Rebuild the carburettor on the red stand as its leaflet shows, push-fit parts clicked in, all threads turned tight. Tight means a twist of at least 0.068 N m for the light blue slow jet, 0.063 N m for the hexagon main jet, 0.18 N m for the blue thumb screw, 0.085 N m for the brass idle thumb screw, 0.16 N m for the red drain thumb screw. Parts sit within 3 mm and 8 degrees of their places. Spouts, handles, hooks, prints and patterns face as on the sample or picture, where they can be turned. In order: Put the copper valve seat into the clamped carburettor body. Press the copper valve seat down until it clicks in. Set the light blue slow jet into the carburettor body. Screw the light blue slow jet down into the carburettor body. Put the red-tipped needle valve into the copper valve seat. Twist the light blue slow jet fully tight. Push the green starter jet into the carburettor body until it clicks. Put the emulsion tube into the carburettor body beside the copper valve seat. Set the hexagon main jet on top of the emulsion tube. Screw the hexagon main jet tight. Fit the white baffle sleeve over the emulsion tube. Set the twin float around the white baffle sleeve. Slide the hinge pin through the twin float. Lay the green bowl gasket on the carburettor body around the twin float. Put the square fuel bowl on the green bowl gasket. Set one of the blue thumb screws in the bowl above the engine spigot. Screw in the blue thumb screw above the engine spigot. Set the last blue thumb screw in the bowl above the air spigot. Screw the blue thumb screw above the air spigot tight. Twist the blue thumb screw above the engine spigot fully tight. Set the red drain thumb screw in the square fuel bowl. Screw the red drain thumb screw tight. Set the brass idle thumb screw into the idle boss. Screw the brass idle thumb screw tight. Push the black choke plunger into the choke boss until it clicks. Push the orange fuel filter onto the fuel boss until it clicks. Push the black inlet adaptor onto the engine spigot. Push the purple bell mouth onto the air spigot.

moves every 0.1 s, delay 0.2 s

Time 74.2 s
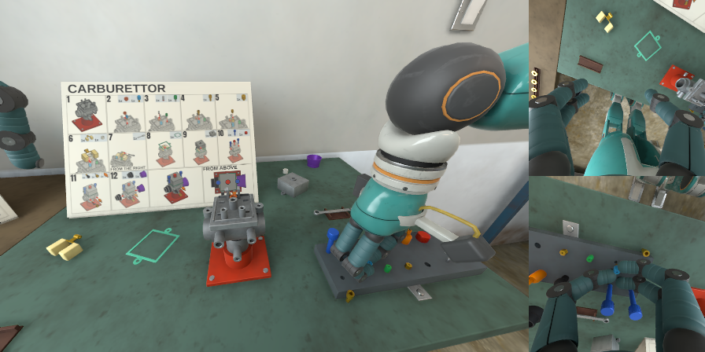C529 R536562293500600500410500457000t500491630i512509631m488506629e609493279 L430518283500600500588500548080t500549646i512452646m488452646e373454236 E491529

R491468501500463500500e493479510
R489477500500461500500e491486509
R488483501500461500500
R487489501499461500500
R487493501499461500500
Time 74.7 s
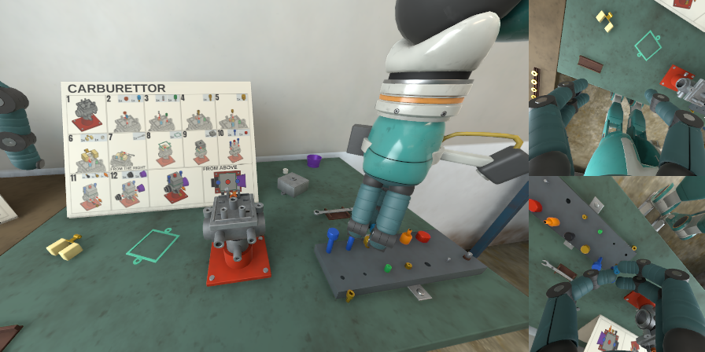C529 R531544293500600501456501410000t500491630i512509631m488506629e605480285 L430517283500600500588500548080t500549646i512452646m488452646e373454236 E491529

R487494502500461500500
R486495501500461500500
R486496501500460500500
R486497501500460500500
R487497501500461500500
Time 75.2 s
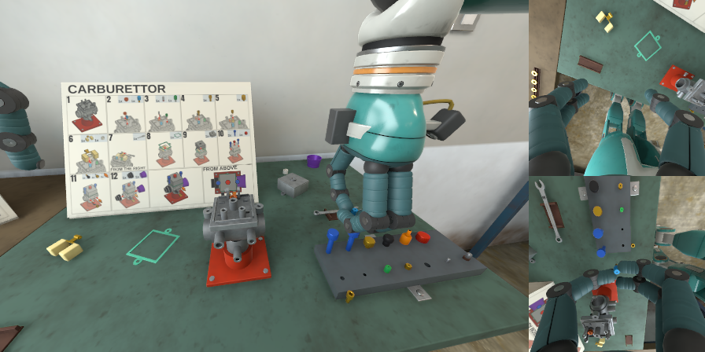C529 R525540294500600500521500402000t500491630i512509631m488506629e599479288 L430518283500600500588500548080t500549646i512452646m488452646e373454236 E491529

R487497501500461500500e487494507
R487497501500461500500
R486497501500460500500
R486497502500460500500
R486497501500461500500
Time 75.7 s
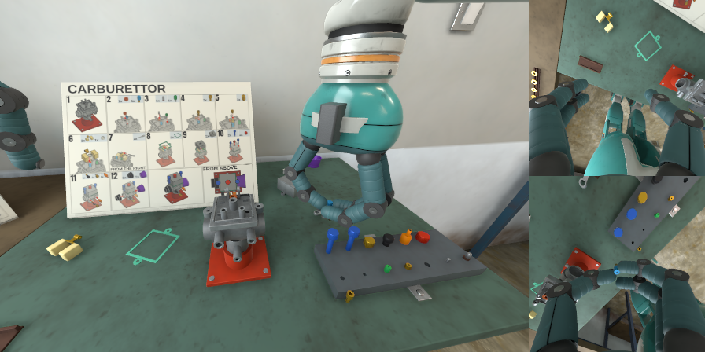C529 R517539294500600500581500441000t500491630i512509631m488506629e592477292 L430518283500600500588500548080t500549646i512452646m488452646e373454236 E491529

R487497501500461501500
R486497501500460501500
R486497501501461500500
R487497501501461500500
R487496501500461500500
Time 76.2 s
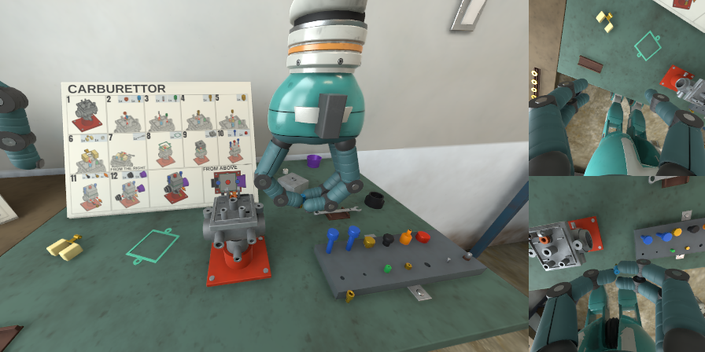C529 R510537295500600500599500512000t500491630i512509631m488506629e585476295 L430518283500600500588500548080t500549646i512452646m488452646e373454236 E491529

R486496501500461500500
R486497501500460500500
R486497501500460500500
R487497502500461500500
R486497501500461500500
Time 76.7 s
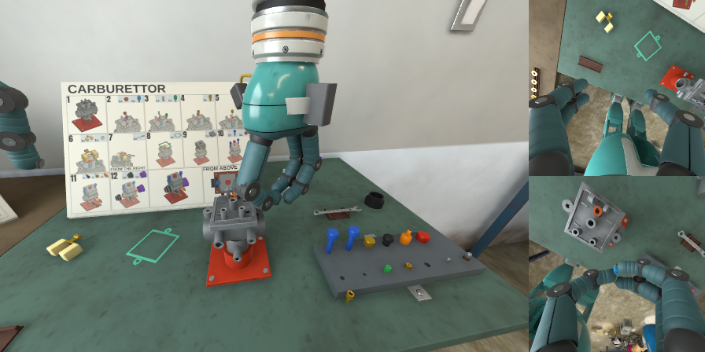C529 R502535295499600500565500576000t500491630i512509631m488506629e578475297 L430518283500600500588500548080t500549646i512452646m488452646e373454236 E491529

R486497501500461500500
R486497501500460500500
R487497501500460500500
R487497501500461500500
R487496501500461500500
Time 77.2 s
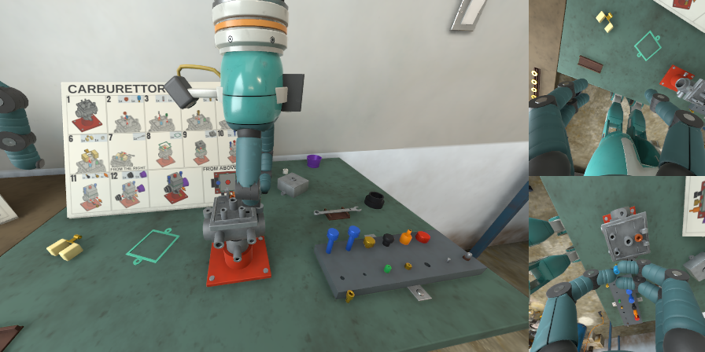C529 R495533296499600500497500600000t500491630i512509631m488506629e570473298 L430518283500600500588500548080t500549646i512452646m488452646e373454236 E491529

R486497502500461500500
R488498501500465500500
R490499501501471500500
R494504501501481500500
R496509500500489500500
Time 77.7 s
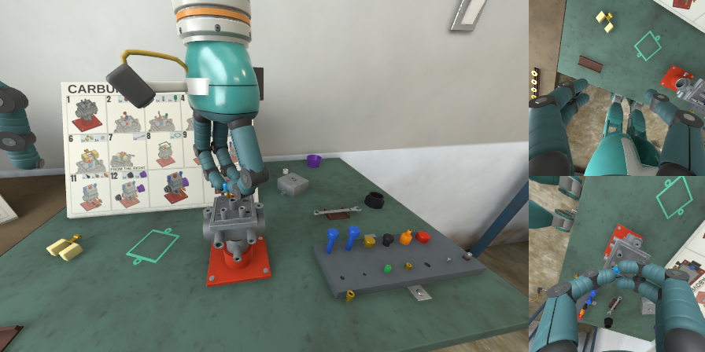C529 R488532296500600499433501574000t500491630i512509631m488506629e563472299 L430518283500600500588500548080t500549646i512452646m488452646e373454236 E491529

R499507500500495500500
hold
R500500500
hold
hold
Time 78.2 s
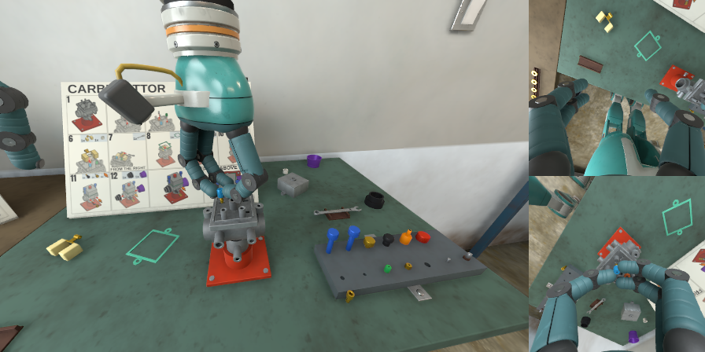C529 R486534296500600500419500559000t500491630i512509631m488506629e561473299 L430518283500600500588500548080t500549646i512452646m488452646e373454236 E491529

hold
R500501500
R500503500
R500505500
R500505500t500502499i500496498
R500504500
R500503500
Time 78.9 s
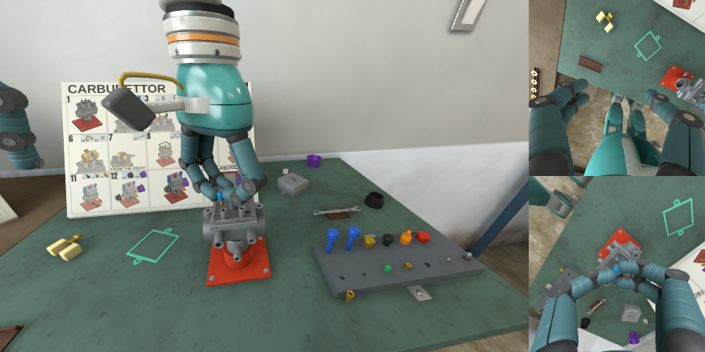C529 R486536296500600500419500559000t500491630i512509631m488506629e561474299 L430518283500600500588500548080t500549646i512452646m488452646e373454236 E491529

R500502500
R500502500
R500502500
R500502500
R500502500
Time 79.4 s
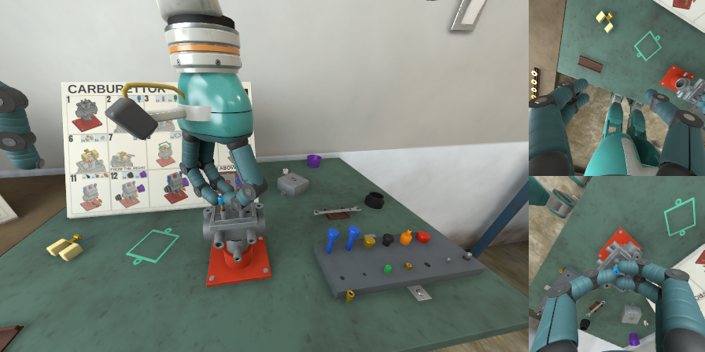C529 R486537296500600500419500559000t500490630i512509631m488506629e561475299 L430518283500600500588500548080t500549646i512452646m488452646e373454236 E491529

R500503500
R500504499
R500503499
R500503500
R500503500
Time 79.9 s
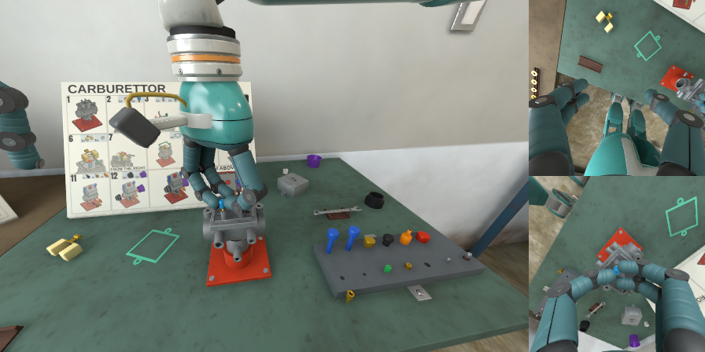C529 R486539296500600500419500559000t500490630i512509630m488506629e561476298 L430518283500600500588500548080t500549646i512452646m488452646e373454236 E491529

R500500500
hold
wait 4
R500500500500503500500
R500500499499523500500t500504498i500495497m500498499
R501501498499544500500t500506497i500493497m500497499
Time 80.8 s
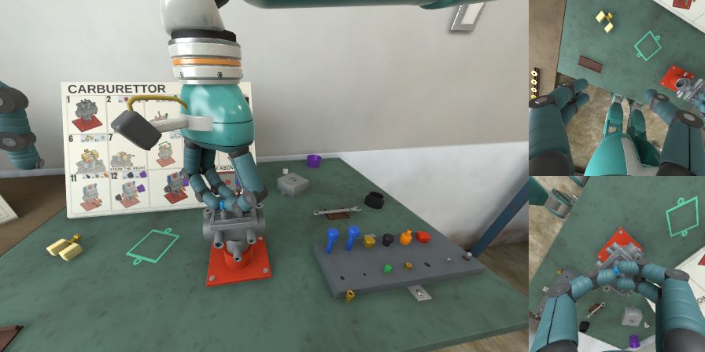C529 R486539296500600500420500559000t500490630i512509630m488506629e561476298 L430518283500600500588500548080t500549646i512452646m488452646e373454236 E491529

R501501497500554500500
R501501497500556500500i500493496m500498499
R500501497500555500500
R500501497500556500500
R499501497500556500500
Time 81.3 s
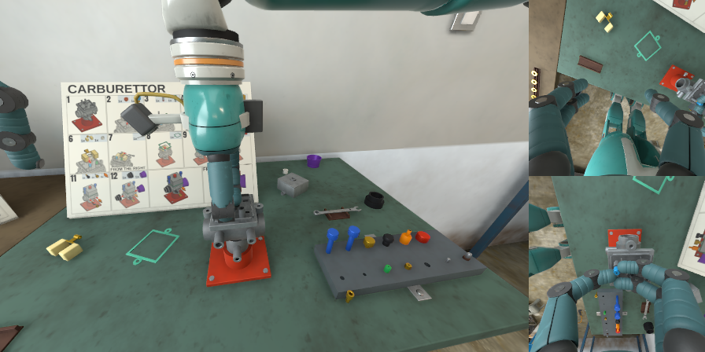C529 R486539295499600500502500600000t500491630i512509630m488503628e562478298 L430518283500600500588500548080t500549646i512452646m488452646e373454236 E491529

R499501497500557500500
R498501498499557500500
R498501498499556500500
R498501498500555500500
R498501499500556500500
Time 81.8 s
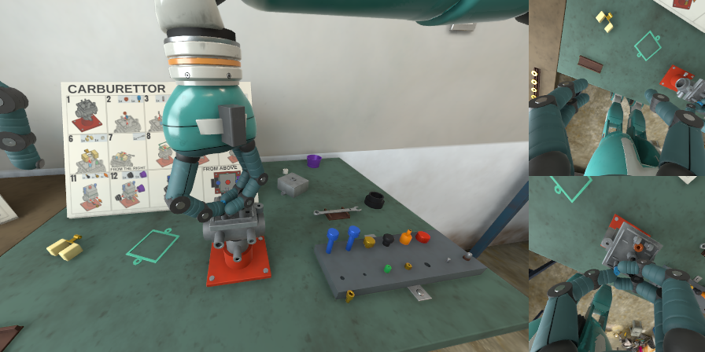C529 R486539294499600500582501557000t500491630i512509630m488503628e561480298 L430518283500600500588500548080t500549646i512452646m488452646e373454236 E491529

R497501499500557500500
R497501500500556500500
R497501500499556501500
R498501500500557501500
R498501501500556500500
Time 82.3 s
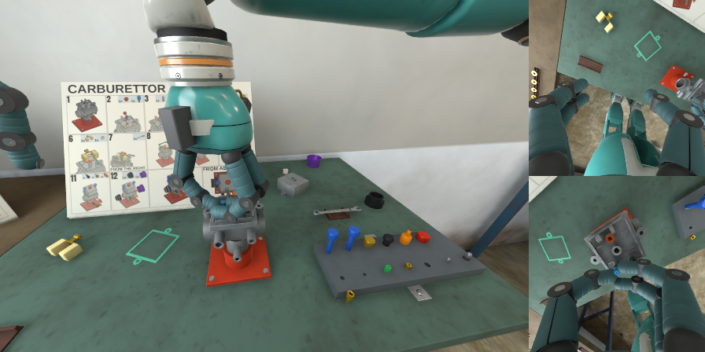C529 R484539294500600501591500458000t500491630i512509630m488503628e560483297 L430518283500600500588500548080t500549646i512452646m488452646e373454236 E491529

R498500501500556500500
R499500502500556501500
R499501502500556501500
R500501502500556500500e498512497
R500501502500556500500
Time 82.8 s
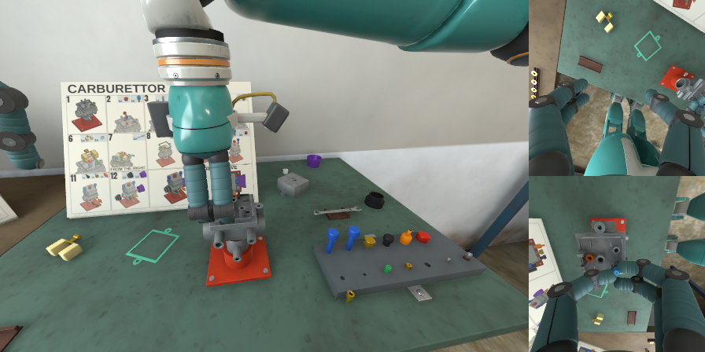C529 R484539295500600500509500400000t500491630i512509630m488503628e559487297 L430518283500600500588500548080t500549646i512452646m488452646e373454236 E491529

R501501502500555500500e501500500
R501500501500552501500
R501500501500533500500
R500501500500512500500
hold
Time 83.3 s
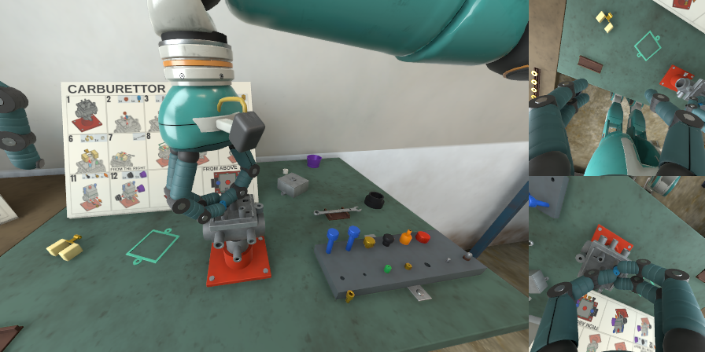C529 R484539296500600500422500437000t500491630i512509630m488503628e559490296 L430518283500600500588500548080t500549646i512452646m488452646e373454236 E491529

hold
Rt500504498i500495498
Rt500501499i500498499
Rt500499500i500501500m500501500
Rt500498500i500502500m500503500
Rt500497500i500504500m500504500
Rt500496500i500505500m500505500
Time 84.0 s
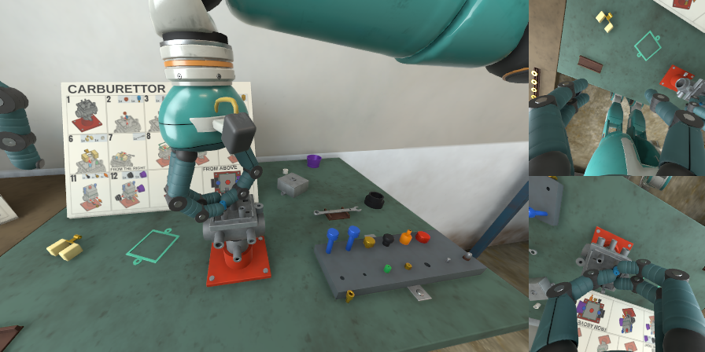C529 R484539296500600500420500440000t500490630i512509630m488503628e559490296 L430518283500600500588500548080t500549646i512452646m488452646e373454236 E491529

Rt500494500m500508501
Rt500495500m500507502
Rt500498500i500501501m500506502
hold
R501499499500497500500m500502501
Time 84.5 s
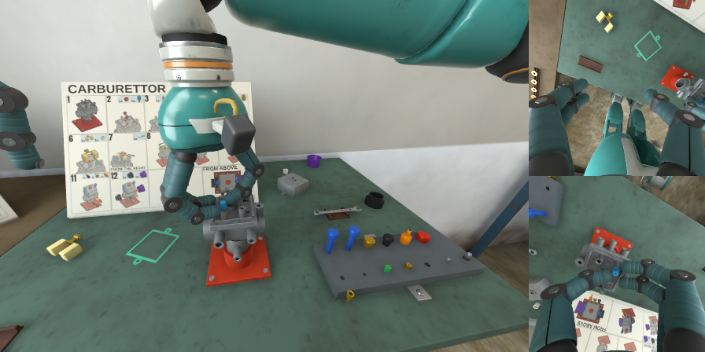C529 R484539296500600500420500440011t500484630i512514630m488511629e559490296 L430518283500600500588500548080t500549646i512452646m488452646e373454236 E491529

R504497496500476500500
R507496494500454500500
R506497496500443500500
R503499500500442500500
R501500503500441500500
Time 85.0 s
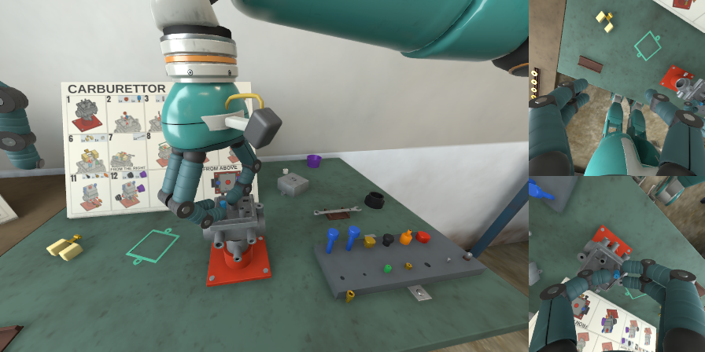C529 R486538295500600500445500416013t500484630i512514631m488514630e560488296 L430518283500600500588500548080t500549646i512452646m488452646e373454236 E491529

R500500504500441500500
R499500503500441500500
R499500502500440500500
R498499502501441500500
R498500502501441500500
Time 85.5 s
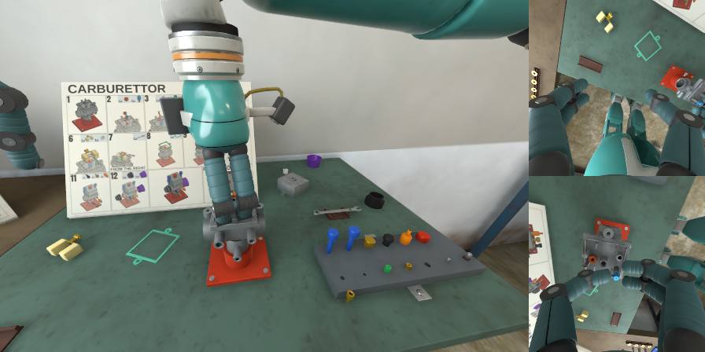C529 R486538295500600500549500413013t500484630i512514631m488514631e562484297 L430518283500600500588500548080t500549646i512452646m488452646e373454236 E491529

R497500502500441500500
R497500501500441500500
R497500500500441500500
R497500499500441500500
R497500499500441500500
